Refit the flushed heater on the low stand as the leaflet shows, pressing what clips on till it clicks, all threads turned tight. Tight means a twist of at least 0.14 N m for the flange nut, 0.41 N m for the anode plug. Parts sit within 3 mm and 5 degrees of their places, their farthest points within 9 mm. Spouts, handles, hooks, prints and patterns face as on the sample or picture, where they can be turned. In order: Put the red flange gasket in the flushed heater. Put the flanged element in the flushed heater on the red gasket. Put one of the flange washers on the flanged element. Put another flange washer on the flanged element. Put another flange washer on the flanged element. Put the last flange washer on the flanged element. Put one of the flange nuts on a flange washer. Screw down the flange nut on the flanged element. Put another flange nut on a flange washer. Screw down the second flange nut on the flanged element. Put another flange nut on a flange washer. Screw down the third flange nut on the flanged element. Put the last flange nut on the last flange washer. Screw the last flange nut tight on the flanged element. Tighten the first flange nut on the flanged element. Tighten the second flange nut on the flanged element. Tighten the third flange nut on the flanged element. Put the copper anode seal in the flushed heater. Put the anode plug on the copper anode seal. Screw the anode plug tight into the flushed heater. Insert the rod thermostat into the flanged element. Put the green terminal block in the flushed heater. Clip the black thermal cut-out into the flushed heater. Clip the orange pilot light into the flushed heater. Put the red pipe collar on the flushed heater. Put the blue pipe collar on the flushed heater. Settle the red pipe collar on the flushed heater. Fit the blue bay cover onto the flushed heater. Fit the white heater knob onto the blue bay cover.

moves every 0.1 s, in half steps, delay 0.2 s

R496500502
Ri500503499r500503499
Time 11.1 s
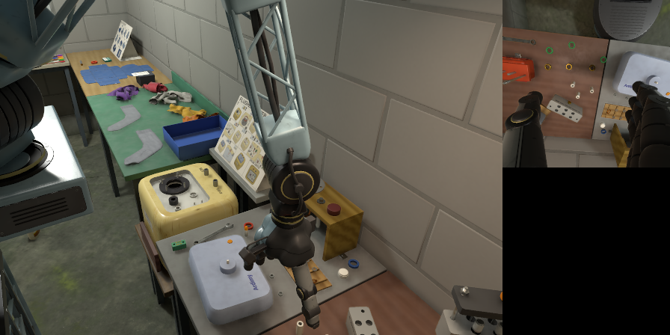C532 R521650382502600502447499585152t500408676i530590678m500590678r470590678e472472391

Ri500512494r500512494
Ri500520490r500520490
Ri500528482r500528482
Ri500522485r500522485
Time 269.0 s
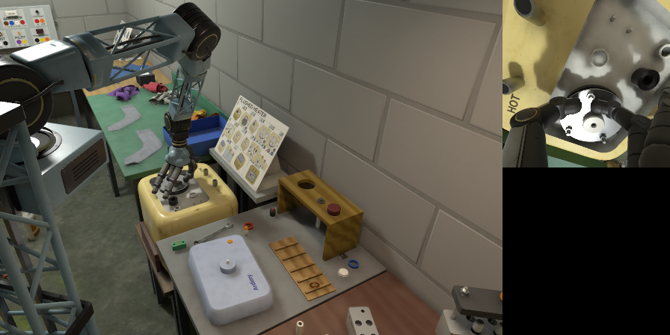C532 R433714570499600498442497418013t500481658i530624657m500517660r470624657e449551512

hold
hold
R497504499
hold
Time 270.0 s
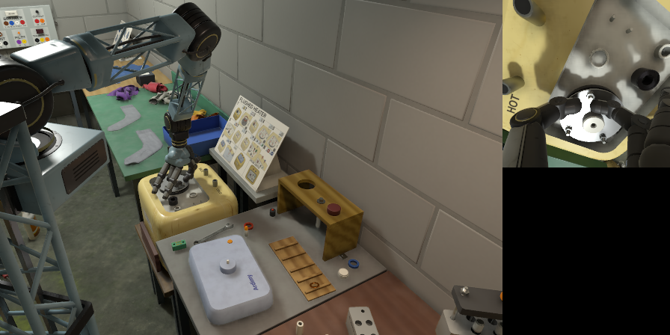C532 R433713570498600498443497418012t500481658i530624657m500516660r470624657e449551513

R534504467
R544504480
R526506502
R488506527
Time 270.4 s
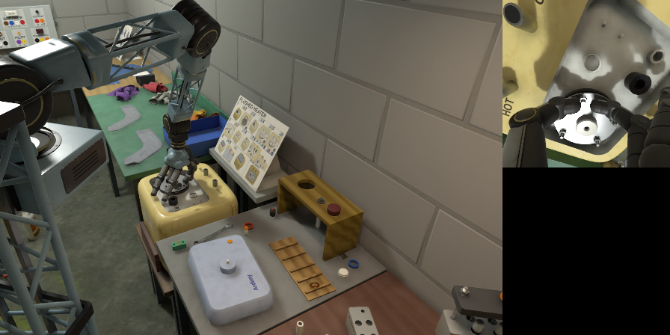C532 R434713566499600498443498418014t500479659i530624657m500516660r470624657e450548512

R457506533
R451504518
R470504499
R507506476e578508439
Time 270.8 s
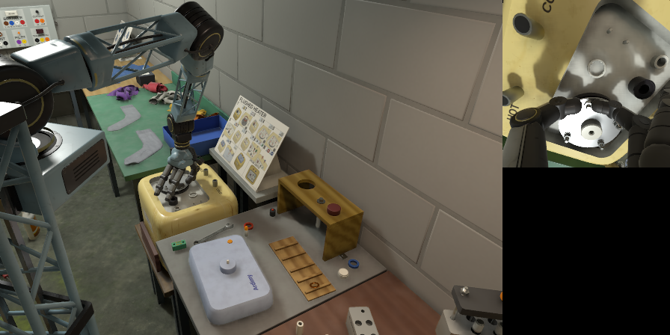C532 R434714568498600498443497418014t500481658i530624657m500518661r470624657e450550512

R537504468e595508425
R544504480
R526506502498500501500t500502499
R487506526
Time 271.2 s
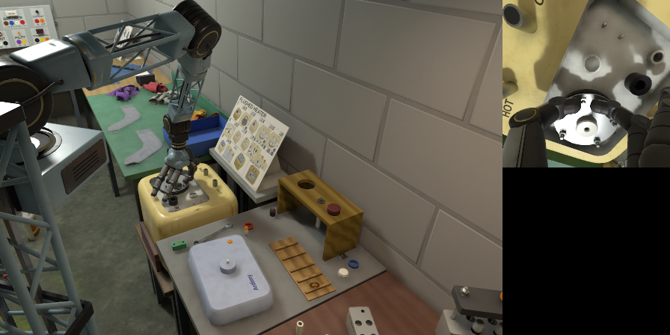C532 R434714566499600498443498418014t500479658i530624657m500516660r470624657e451549511

R457504533
R451504518
R468504499
R505504477
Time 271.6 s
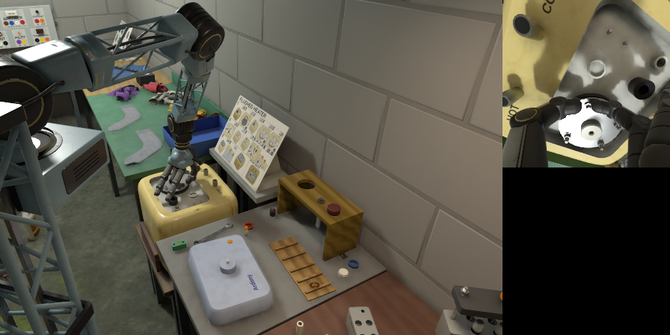C532 R434714568498600498443497418014t500481658i530624657m500518661r470624657e451551511

R537504468
R543506479t500501500
R523506501t500502500
R487504526t500501500
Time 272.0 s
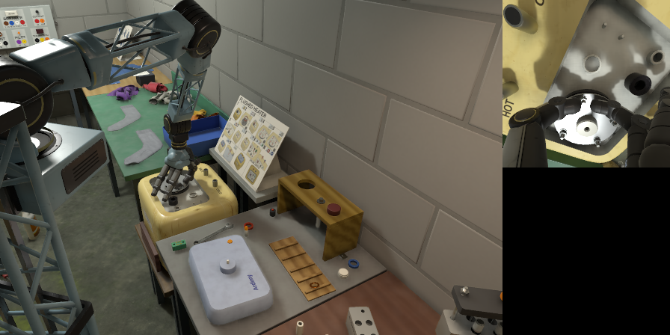C532 R435714566498600498443497418013t500480658i530624657m500516660r470624657e450549511

R458504535e542528468
R452504520
R471504498
R505504477
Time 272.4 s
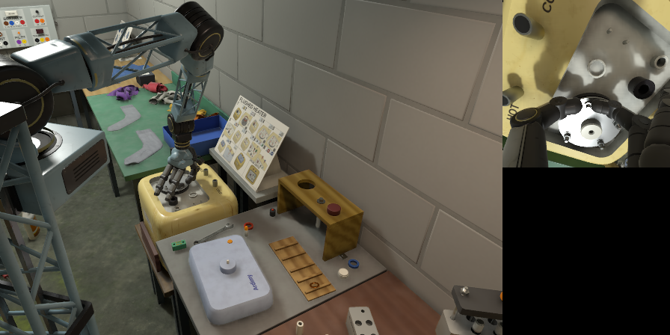C532 R434714568498600498443497418013t500481658i530624657m500518661r470624657e450551512

R534504467
R541506480
R525506500
R487506526
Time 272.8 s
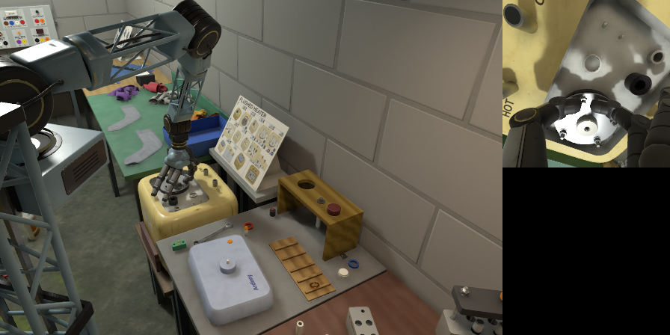C532 R434713566498600498443497418013t500480658i530624657m500516660r470624657e450549511

R460504536
R462504526
R483504514
hold
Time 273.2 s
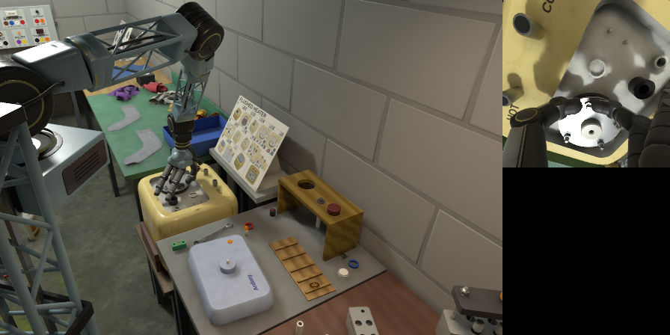C532 R434714568498600498443497418014t500481658i530624657m500518661r470624657e450550512

hold
R486504492
R481504483
R505504472e576502440
